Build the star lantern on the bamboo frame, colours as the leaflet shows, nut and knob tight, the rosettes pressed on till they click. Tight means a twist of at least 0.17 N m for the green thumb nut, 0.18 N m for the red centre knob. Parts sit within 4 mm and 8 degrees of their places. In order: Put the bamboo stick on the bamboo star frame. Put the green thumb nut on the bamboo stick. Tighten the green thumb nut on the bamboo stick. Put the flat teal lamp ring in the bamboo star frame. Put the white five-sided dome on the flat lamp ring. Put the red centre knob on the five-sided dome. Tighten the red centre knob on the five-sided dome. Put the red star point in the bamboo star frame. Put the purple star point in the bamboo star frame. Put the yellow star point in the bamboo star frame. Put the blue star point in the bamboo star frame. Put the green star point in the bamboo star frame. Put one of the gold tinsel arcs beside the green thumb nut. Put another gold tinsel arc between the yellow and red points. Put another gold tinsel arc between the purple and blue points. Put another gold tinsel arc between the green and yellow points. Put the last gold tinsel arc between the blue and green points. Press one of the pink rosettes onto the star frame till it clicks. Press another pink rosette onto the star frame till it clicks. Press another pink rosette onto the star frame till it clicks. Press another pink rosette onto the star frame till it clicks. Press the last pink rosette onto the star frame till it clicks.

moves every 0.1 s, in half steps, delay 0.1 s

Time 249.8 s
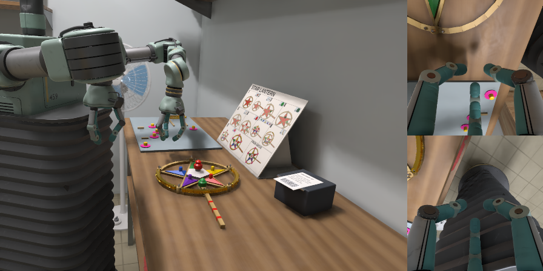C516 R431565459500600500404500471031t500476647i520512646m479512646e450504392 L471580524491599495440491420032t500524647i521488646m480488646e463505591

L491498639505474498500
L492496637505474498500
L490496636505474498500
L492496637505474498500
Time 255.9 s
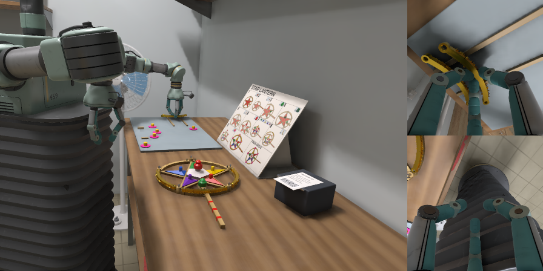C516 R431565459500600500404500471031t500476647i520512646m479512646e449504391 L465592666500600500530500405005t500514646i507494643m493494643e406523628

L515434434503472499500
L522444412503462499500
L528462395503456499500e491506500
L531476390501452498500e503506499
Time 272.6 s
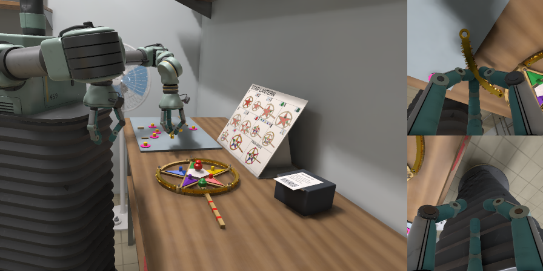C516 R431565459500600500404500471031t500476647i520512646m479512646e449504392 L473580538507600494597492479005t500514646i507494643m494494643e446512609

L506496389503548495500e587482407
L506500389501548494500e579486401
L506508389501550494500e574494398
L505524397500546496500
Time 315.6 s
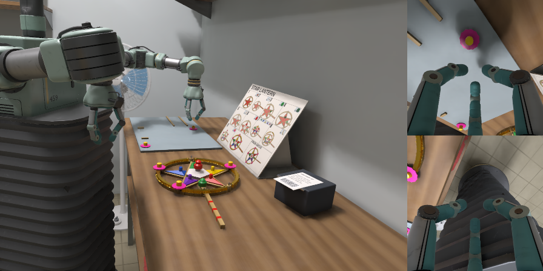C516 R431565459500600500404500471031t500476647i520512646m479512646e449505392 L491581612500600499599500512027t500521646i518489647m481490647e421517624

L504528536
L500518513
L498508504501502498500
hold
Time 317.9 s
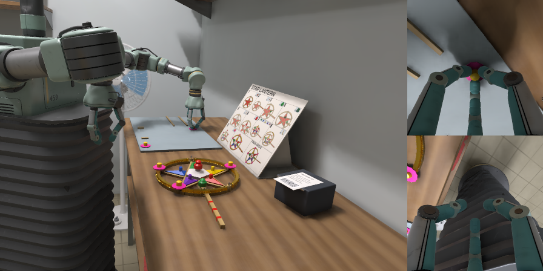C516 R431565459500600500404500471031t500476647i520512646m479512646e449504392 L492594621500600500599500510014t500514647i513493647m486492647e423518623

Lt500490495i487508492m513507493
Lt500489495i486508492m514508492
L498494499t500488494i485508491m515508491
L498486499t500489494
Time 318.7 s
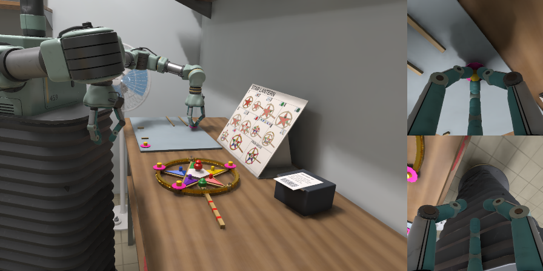C516 R431565459500600500404500471031t500476647i520512646m479512646e449504392 L492590621500600500599500510010t500512646i511494646m488493646e423517623

L500428424
L501442395
L501460377
L500478370
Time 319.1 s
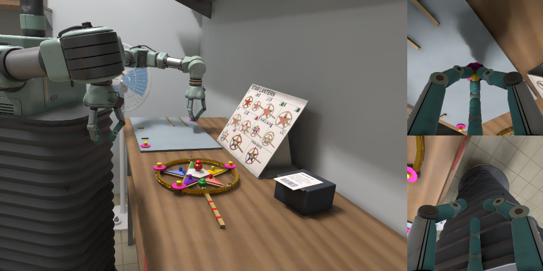C516 R431565459500600500404500471031t500476647i520512646m479512646e449504392 L493580608500600500599500510010t500512646i511494646m488493646e423516623

L499490368
L498496367
L500496366e562476466
L500496366
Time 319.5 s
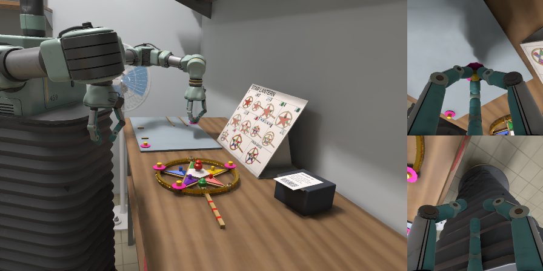C516 R431565459500600500404500471031t500476647i520512646m479512646e449504392 L493578586500600500599500510010t500512646i511494646m488493646e429513620

L500496366
L500496366i486508492m515508491
L500498366
L499498368
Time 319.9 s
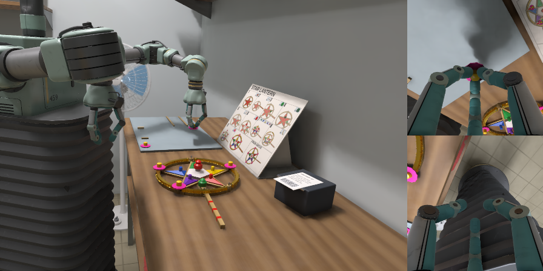C516 R431565459500600500404500471031t500476647i520512646m479512646e449504392 L493578563500600501599500510010t500512646i511494646m488493646e441509613

L499498368
L499496368e579484419
L498496365e582490409
L500498366e577492404
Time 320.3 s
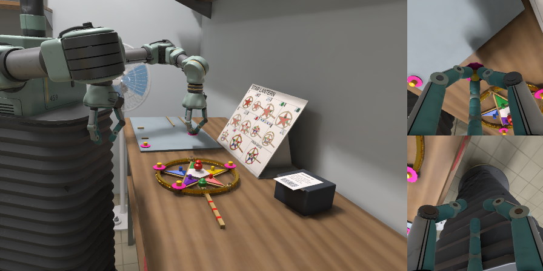C516 R431565459500600500404500471031t500476647i520512646m479512646e449504392 L493578541500600500599500510010t500512646i511494646m488493646e454508601

L499504368
L499518381
L498532403
L500542433
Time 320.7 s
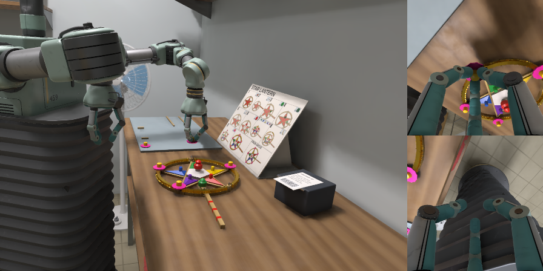C516 R431565459500600500404500471031t500476647i520512646m479512646e449504392 L494580519500600500599500510010t500512646i511494646m488493646e467507585

L498544463
L499532484
L498518495
hold
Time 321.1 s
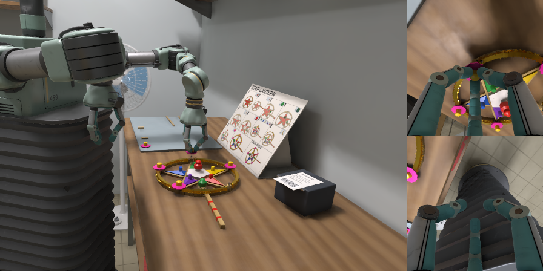C516 R431565459500600500404500471031t500476647i520512646m479512646e449504392 L494587513500600500599500510010t500512646i511494646m488493646e471511578

hold
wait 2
L497500501
L496504503
L496506503
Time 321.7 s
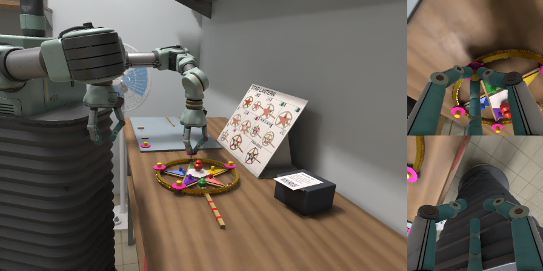C516 R431565459500600500404500471031t500476647i520512646m479512646e449504392 L494588513500600500599500510010t500512646i511494646m488493646e472512577

L497508501
L498508499
L498510499
L498510499
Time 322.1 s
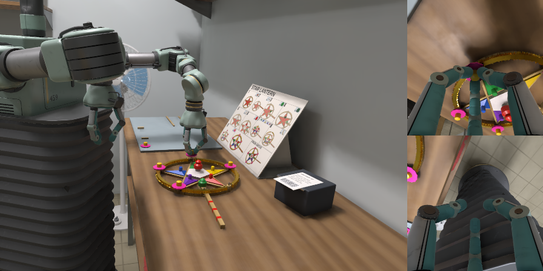C516 R431565459500600500404500471031t500476647i520512646m479512646e449504392 L494590513500600500599500510010t500512646i511494646m488493646e471513578

L498510499
L498510499
L498510499
L498510499
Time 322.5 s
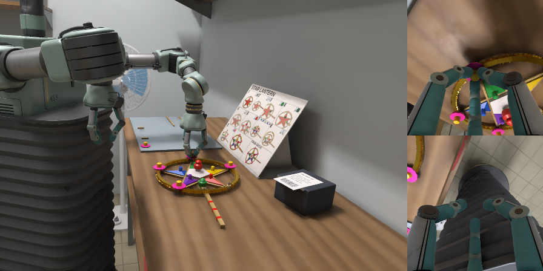C516 R431565459500600500404500471031t500476647i520512646m479512646e449504392 L494592513500600500599500510010t500512646i511494646m488493646e472514578

L497512501m515510491
L497516501
L497520501
L497524501
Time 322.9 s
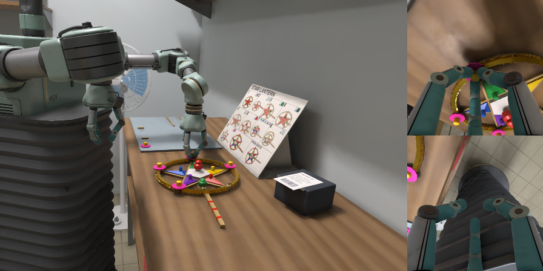C516 R431564459500600500404500471031t500476647i520512646m479512646e449504392 L494592513500600500599500510010t500512645i511494646m488493645e472515578

L497524501i485509491m515509491
L500498500
hold
hold
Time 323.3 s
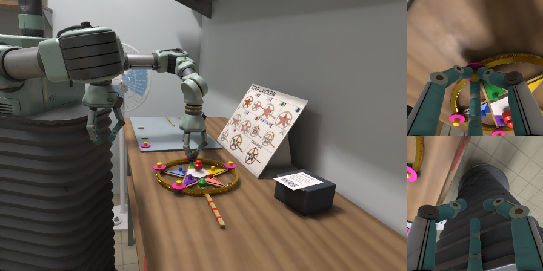C516 R431565459500600500404500471031t500476647i520512646m479512646e449504392 L494592513501600500599499510009t500512645i511494645m488493645e472515577

hold
hold
hold
L498496499
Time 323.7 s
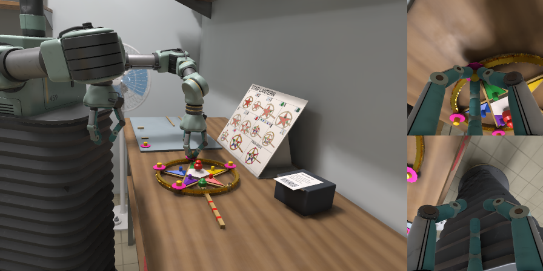C516 R431565459500600500404500471031t500476647i520512646m479512646e449504392 L494592513500600500599500510010t500512645i511494646m488493645e472515577

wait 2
L498498499
Lt500493497i490505495m509505495
Lt500499499i498501499m502501499
L497500501t500501500i501499500m499499500
L497498501t500502500i502499500m498499500
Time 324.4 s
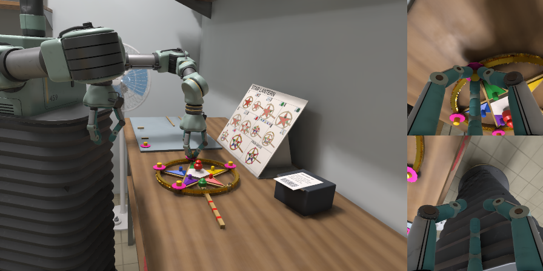C516 R431565459500600500404500471031t500476647i520512646m479512646e449504392 L494592513500600500599500510012t500513646i512493646m487492646e472515577

L497494501t500503500i503499500m497499500
L498482499t500506500i505497500m496498500
L496466504m496497500
L487450516t500504501m497498501
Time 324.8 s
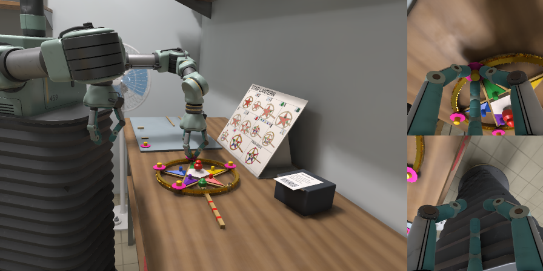C516 R431565459500600500404500471031t500476647i520512646m479512646e449504392 L494591513500600500599500510020t500518646i516491646m484491646e472515578

L474442538i502499501
L460446567i501499501
L444458593t500501500
L437476607
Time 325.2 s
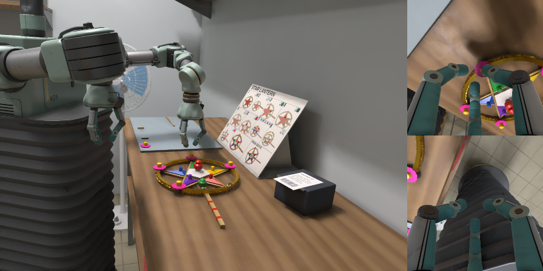C516 R431565459500600500404500471031t500476647i520512646m479512646e449504392 L490582520500600500599500510026t500521647i518490647m481489647e468510584

L434486614
L434494614
L434496614
L433498612
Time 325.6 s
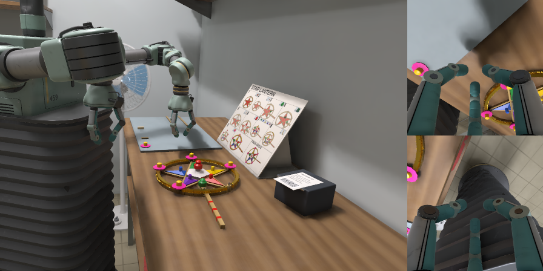C516 R431565459500600500404500471031t500476647i520512646m479512646e449504392 L479580540500600500599500510027t500521647i518489647m481489647e454509602

L433498612
L432498613
L434498613
L434498613
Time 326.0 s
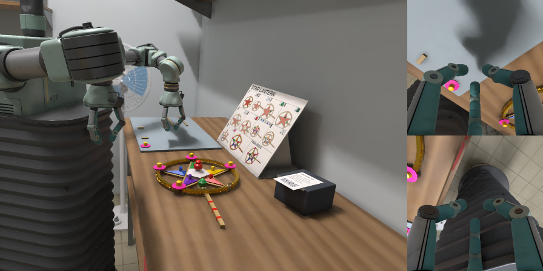C516 R431565459500600500404500471031t500476647i520512646m479512646e449504392 L468580559500600499599500510027t500521647i518489647m481489647e434513618

L437500607
L443504595
L453512575
L467518553
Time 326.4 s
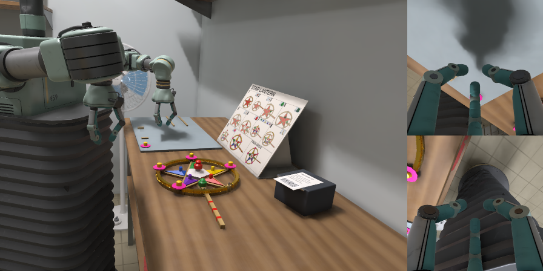C516 R431565459500600500404500471031t500476647i520512646m479512646e449504392 L458581577500600499599500510027t500521647i518489647m481489647e411521627

L479518532e465518503
L490512515e487512500
hold
hold
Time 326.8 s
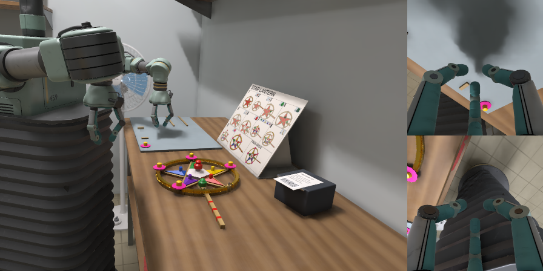C516 R431565459500600500404500471031t500476647i520512646m479512646e449505392 L455584583500600500599500510027t500521647i518489647m481489647e401524629

hold
hold
B500494500
B500481500
B500464500
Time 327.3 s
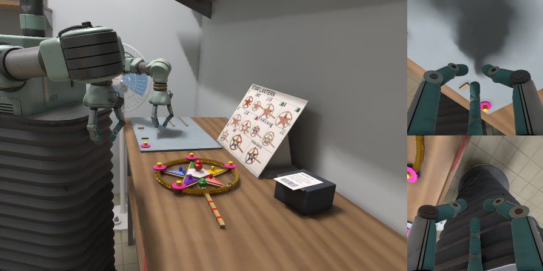C516 R431565459500600499404500471031t500476647i520512646m479512646e449504391 L455585583500600499599500510027t500521647i518489647m481489647e401525628

B499450501
B499441501
B499438501
B499441500
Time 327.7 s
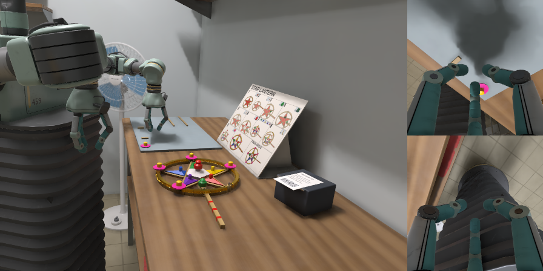C516 R427565438500600500404500471031t500476647i520512646m479512646e445505373 L450584562500600500599500510027t500521647i518489647m481489647e398524611

B499450500
B500463500
B500480500
hold
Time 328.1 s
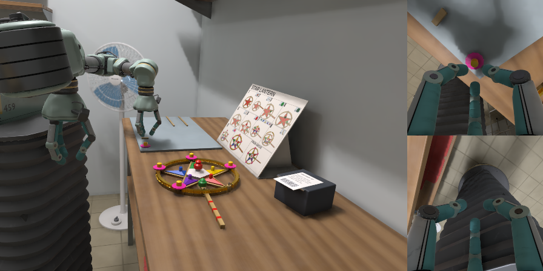C516 R423565419500600500404500471031t500476647i520512646m479512646e442504354 L446584543500600500599500511027t500521647i518489647m481489647e393525591

hold
hold
hold
hold
